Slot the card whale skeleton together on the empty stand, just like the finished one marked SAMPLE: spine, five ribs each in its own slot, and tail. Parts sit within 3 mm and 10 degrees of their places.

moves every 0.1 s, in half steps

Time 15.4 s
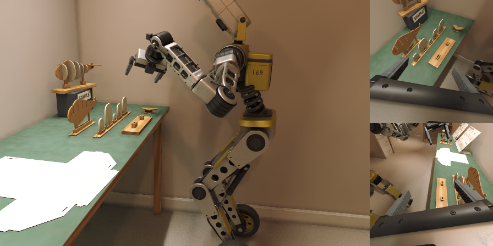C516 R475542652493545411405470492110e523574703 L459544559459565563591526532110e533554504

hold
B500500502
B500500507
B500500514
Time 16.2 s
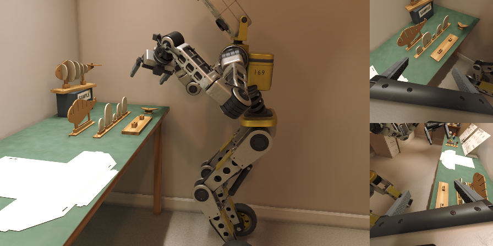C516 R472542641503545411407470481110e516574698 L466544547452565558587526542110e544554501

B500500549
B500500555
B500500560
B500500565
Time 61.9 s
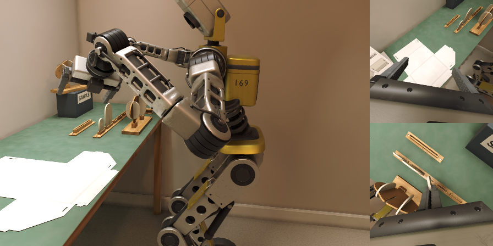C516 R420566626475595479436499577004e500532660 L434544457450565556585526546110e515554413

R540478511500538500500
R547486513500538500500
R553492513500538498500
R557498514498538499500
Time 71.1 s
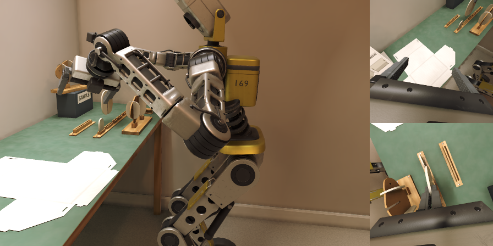C516 R415571604489594467406501534004e485534651 L434544457450565556585526546110e515554413

R499440502500538500500
R498442500500538500500
R500442502500538500500
R506446500500538500500
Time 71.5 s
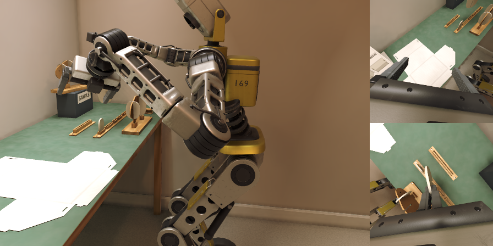C516 R414559604480594471419500559004e486529652 L434544457450565556585526546110e515554413

R512454499500536500500
R518462499500536500500
R524468498500538500500
R532474498500538500500
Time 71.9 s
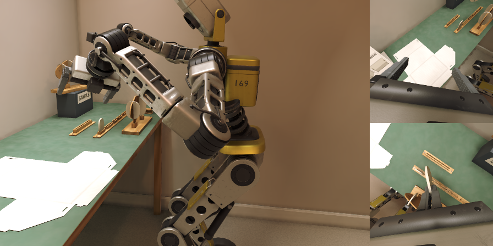C516 R418550604472594478439500579004e489526654 L434544457450565556585526546110e515554413

R540480496500538500500
R547488496500538498500
R552494493500538498500
R556498494500538500500
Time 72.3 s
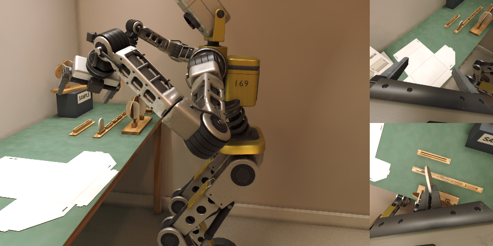C516 R428547603467594487464500593004e493524657 L434544457450565556585526546110e515554413

R558500493500538500500
R558500493500538498500
R558500493500538498500
R558502493500536498500
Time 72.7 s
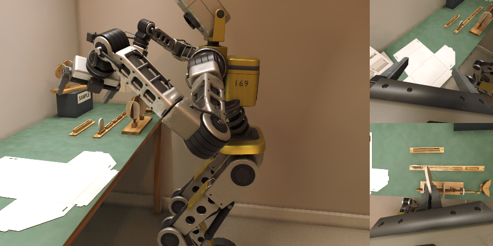C516 R441547602465594497491500600004e497523659 L434544457450565556585526546110e515554413

R554506494500534500500
R540512496500526500500
R526514497500516498500
R514510498500508498500
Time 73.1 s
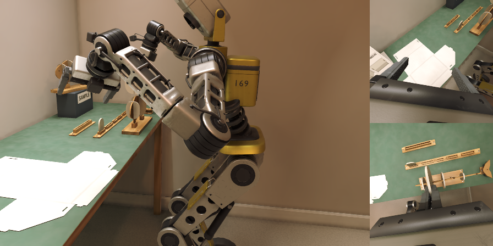C516 R450549601465594504510500599004e499522660 L434544457450565556585526546110e515554413

hold
hold
hold
hold
R500504500
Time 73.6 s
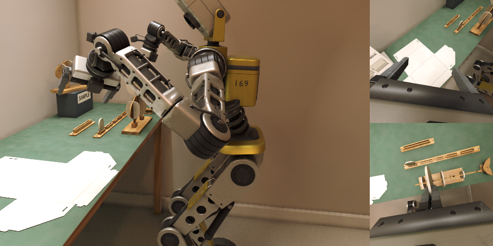C516 R450549601465594504512500599004e499522660 L434544457449565556585526546110e515554413

R500510500
R500514500
R500518500
R500530500
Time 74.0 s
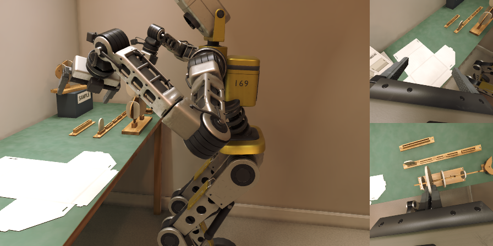C516 R450553601465594504512500599004e499523660 L434544457450565556585526546110e515554413

R500542500e512510505
R500552500
R500560500
R500564500
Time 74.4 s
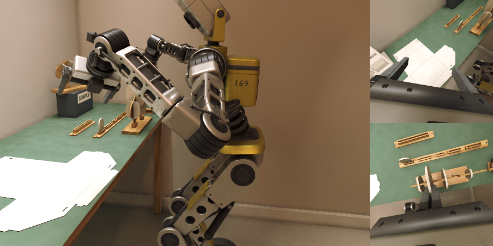C516 R450565601465594504512500599004e502527661 L434544457449565556585526546110e515554413

R500562500
R500558500
R500554500
R500538500
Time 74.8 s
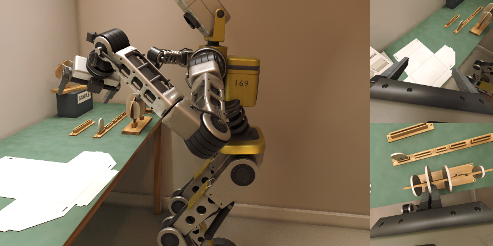C516 R450577601465594504512500599004e504532662 L434544457450565556585526546110e515554413

R500522500
R500510500
hold
hold
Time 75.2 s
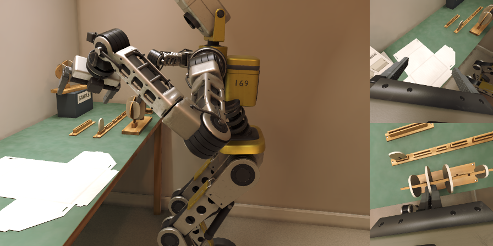C516 R450579601465594504512500599004e504533662 L434544457449565556585526546110e515554413

R500502502500502500516
hold
R500500500
hold
R500482500
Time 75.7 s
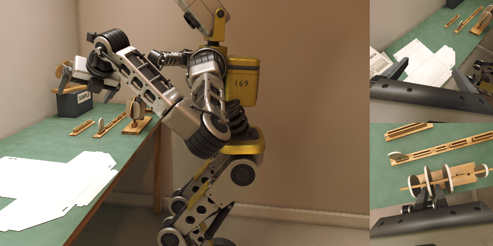C516 R450579601465594504512500599020e504533662 L434544457450565556585526546110e515554413

R502452500
R499432496500494500500
R490432492502484500500
R481450488502474500503e484476496
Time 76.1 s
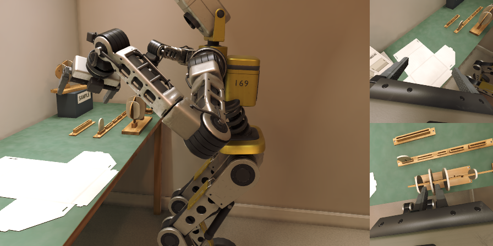C516 R450567600465594503507500600020e502529661 L434544457449565556585526546110e515554413

R473472484500466500500
R469490485500462500500
R469500485500462498500
R469502483500462500500
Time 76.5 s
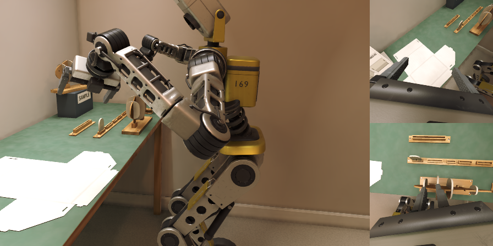C516 R444563597466594494480500598023e499528660 L434544457450565556585526546110e515554413

R469502483500462500500
R471504483500462500503
R469504485500462500500
R469506485500462500504
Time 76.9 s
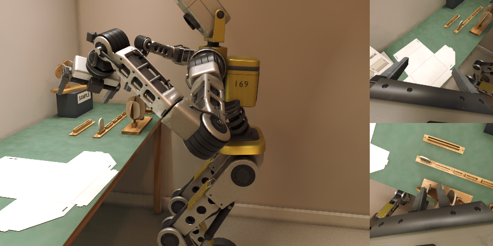C516 R437564593469594484454500589026e496529658 L434544457449565556585526546110e515554413

R469510483500462500500
R466514482500462500500
R465518482500462500500
R465526482500462500500
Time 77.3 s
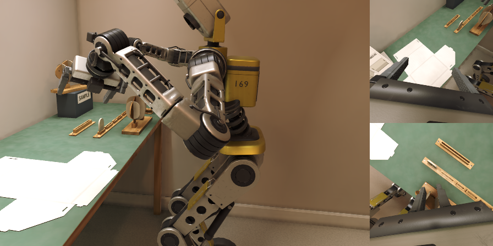C516 R430567590476594476430500572027e490531655 L434544457449565556585526546110e515554413

R462534481500462500500
R460538479500462500500
R458544480500462502500
R458546480500462502500
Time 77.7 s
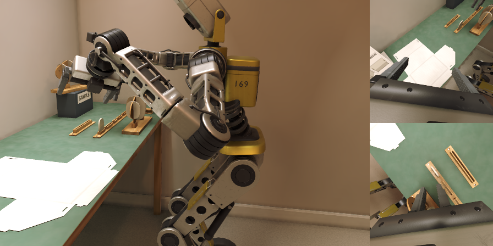C516 R421575585483594470413500549027e483535649 L434544457449565556585526546110e515554413

R460546481502462500500
R465544484502464500500
R474546488500464500500
R483540492500470500500
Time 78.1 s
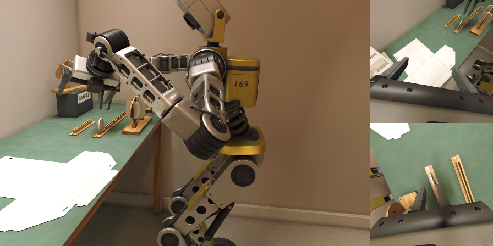C516 R414585582493594468403501523027e476539642 L434544457449565556585526546110e515554413

R491528496500478502500
R498516499500486502500
R500508500
hold
